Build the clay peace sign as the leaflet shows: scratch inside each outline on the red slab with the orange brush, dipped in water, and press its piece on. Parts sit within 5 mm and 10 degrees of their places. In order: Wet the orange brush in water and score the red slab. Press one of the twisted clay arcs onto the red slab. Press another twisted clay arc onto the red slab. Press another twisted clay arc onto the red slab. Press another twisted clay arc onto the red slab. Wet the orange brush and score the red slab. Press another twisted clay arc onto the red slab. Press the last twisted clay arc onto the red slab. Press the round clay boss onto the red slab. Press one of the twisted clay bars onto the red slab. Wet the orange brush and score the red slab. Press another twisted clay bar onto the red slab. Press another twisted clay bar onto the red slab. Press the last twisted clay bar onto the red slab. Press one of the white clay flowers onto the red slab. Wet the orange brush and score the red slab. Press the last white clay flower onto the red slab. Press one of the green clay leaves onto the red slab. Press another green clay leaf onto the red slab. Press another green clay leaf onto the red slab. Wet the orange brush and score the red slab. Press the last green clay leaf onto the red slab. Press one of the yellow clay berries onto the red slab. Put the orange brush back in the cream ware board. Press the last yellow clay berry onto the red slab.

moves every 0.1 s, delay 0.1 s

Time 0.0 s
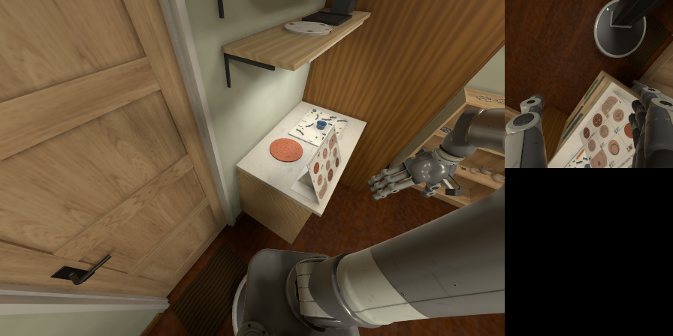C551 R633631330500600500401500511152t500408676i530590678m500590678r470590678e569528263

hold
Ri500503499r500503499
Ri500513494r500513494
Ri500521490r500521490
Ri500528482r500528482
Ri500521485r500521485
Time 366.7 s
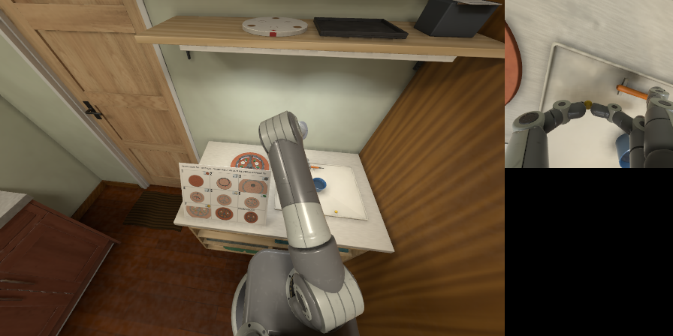C551 R552699415508600502599492514007t500483658i530609670m500513660r470600673e513575339

R433501496e463501486
R433501496500499500500
R433500496500498500500
R433500496
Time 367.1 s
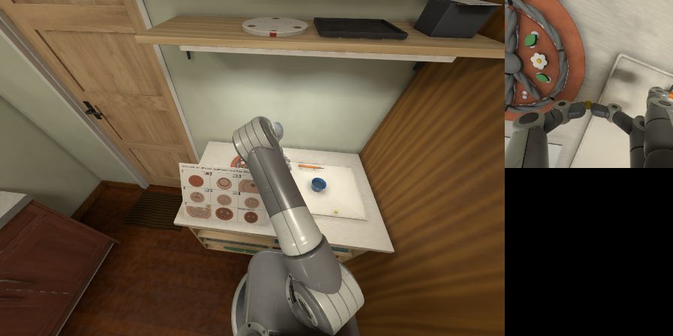C551 R523699413509600502598491516007t500483658i530609670m500513660r470600673e498576332

R434501495
R438501496500499500500
R446500497
R461500498500499501500
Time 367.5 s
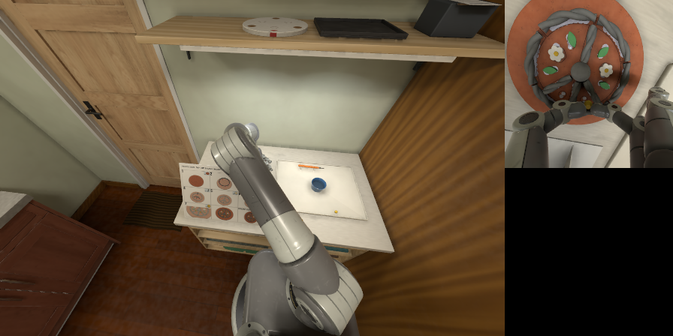C551 R495700412509600502598491517007t500483658i530609670m500513660r470600673e486579326

R477501498
R490500499
hold
hold
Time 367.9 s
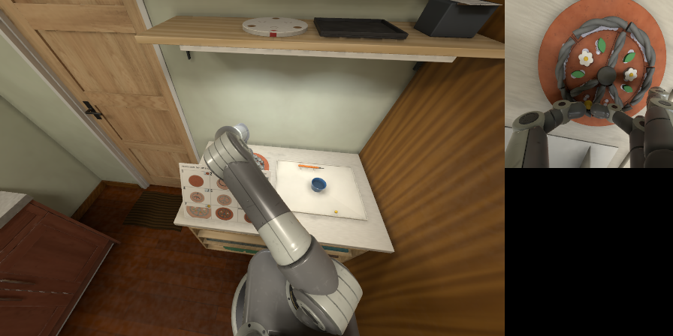C551 R489700411508600502598491518007t500483658i530609670m500513660r470600673e484580325

hold
hold
R500504499
R500509499
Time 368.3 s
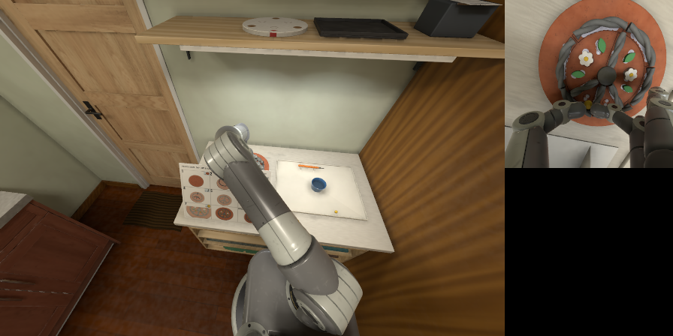C551 R489700411508600502598492518007t500483658i530609670m500513660r470600673e484580325

R500511499
R500510500
R500506500
Rt500503499i500502499m500496498
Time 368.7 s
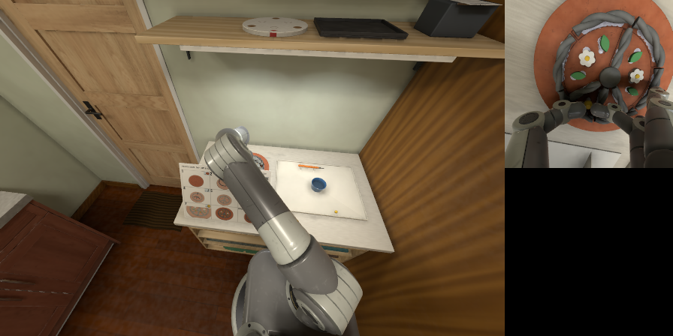C551 R489704411508600502598492518007t500483658i530609670m500513660r470600673e483583326

Rt500501500i500501500m500499500
Rt500499500m500501500
Rt500497500m500502500
Rt500496500m500504500
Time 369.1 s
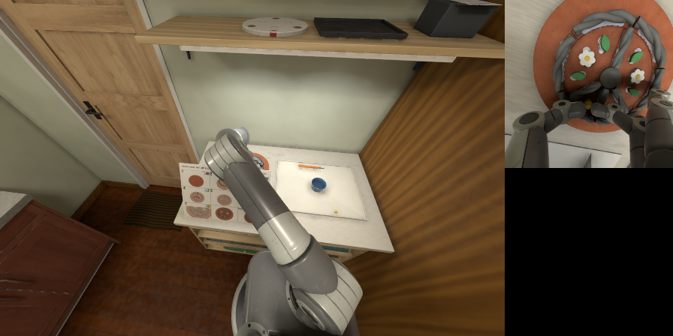C551 R489704411508600502598492518008t500482658i530609670m500514660r470600673e483583326

Rt500498500i500506496m500504500r500509495
Rt500499500i500507495r500514492
Ri500513490r500515491
Rr500513491
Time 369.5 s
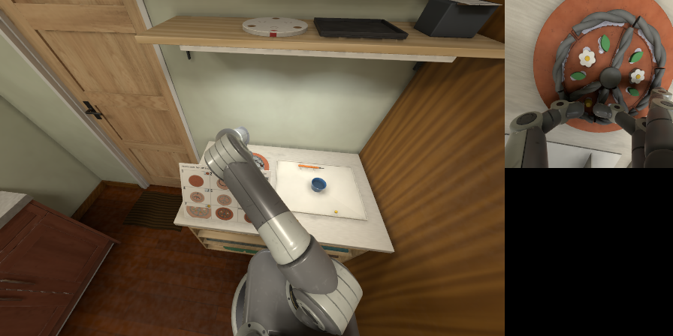C551 R489704411508600502598492518014t500480658i530614666m500517660r470612667e483583326

Ri500509492r500511492
Ri500505495r500509493
Ri500504496r500506495
hold
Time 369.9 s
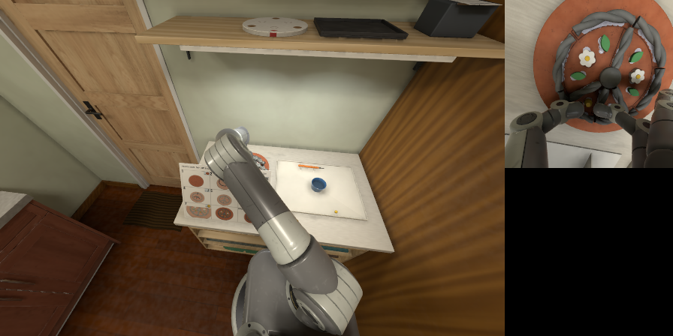C551 R489704411508600502598492518014t500480658i530619662m500517660r470623658e483583326

R501499500t500496500i500505496m500504500
R501494500t500487501m500513500
R503489500500500499500t500481504i500505496m500520506
R507488501t500480512i500502498m500523516
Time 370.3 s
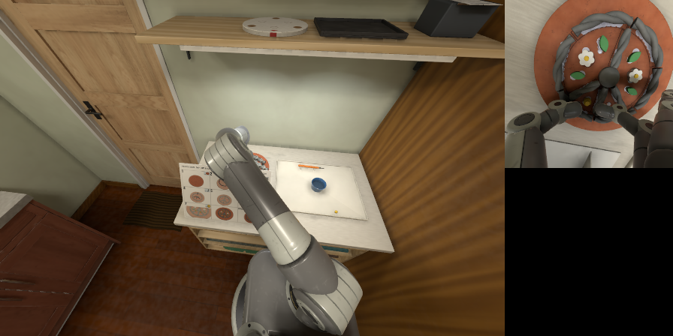C551 R489702411509600502598491518033t500471659i530624658m500527661r470624657e483581325

R512490502500500498500t500481516
R516492504500500498500i500501499m500510510
R516492503500500498500t500493507i500503497
R517492503500500498500
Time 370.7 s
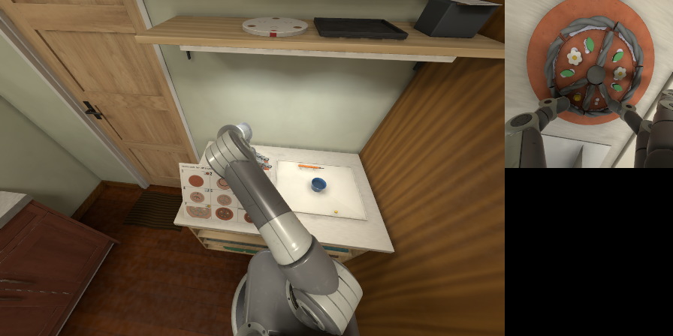C551 R496698412511599502598489518070t500452675i530622659m500545676r470624657e485579326

R515494503500500498500
R511499502
R507503501500500499500
R503506500
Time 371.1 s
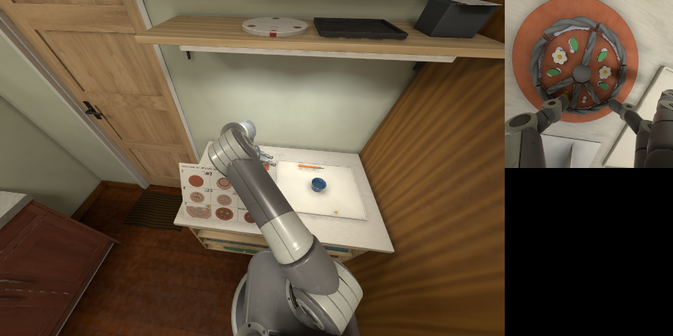C551 R501697413513599502598487518070t500452675i530623659m500546677r470624657e486579326

R501507500
R500505500
hold
hold
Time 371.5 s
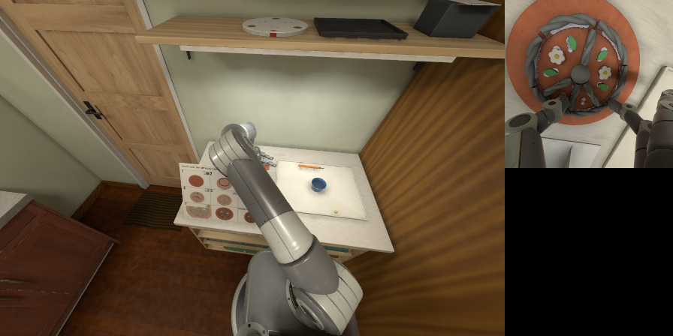C551 R501699413513599502598487518070t500453675i530623659m500546677r470624657e486580327

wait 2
R501496500
R502491500t500503495i500502498m500496494
R509491501501497500500t500508489m500488483
R519495502500492500500t500511484
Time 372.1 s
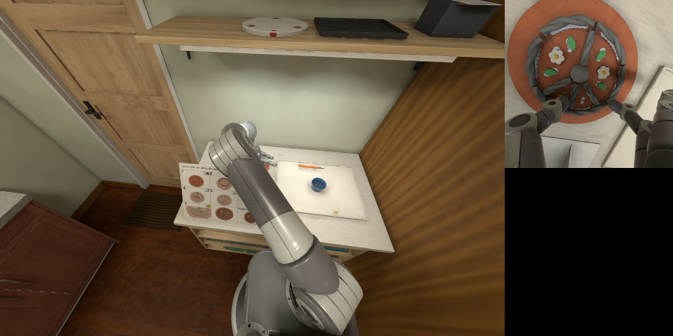C551 R502696413513599502597487518065t500454673i530622659m500543674r470624657e487577326

R532498503500487501500t500511487m500490489
R543500504499484501500t500508492m500490497e525489509
R552499505499481501500m500488499e532488512
R555500505499479502500t500503499m500489500e539487513
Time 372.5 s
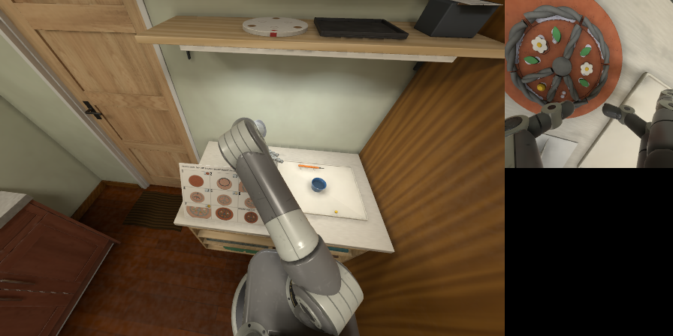C551 R517696415512599504591488539038t500468658i530622660m500529660r470624657e498572331

R558500505500478502500t500503501m500495500
R558500505500478501500t500505501m500497500
R557499505499478501500t500507501
R557500505499478501500t500505500
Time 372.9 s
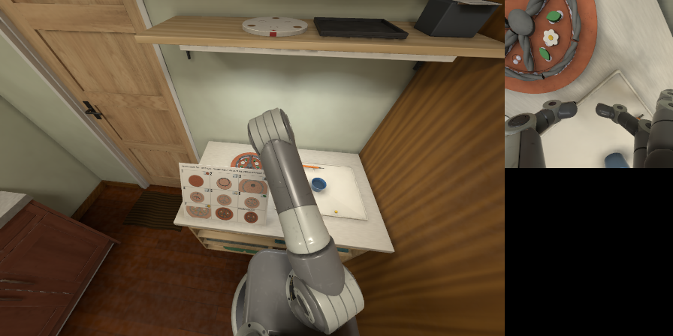C551 R542696417507599507573490567027t500471658i530622660m500521660r470624657e518568336

R558500506499478501500t500505500
R558499506499478501500t500504500
R557500505499478501500t500501499m500497499
R555500505499479501500t500503498i500500499m500492497r500495504
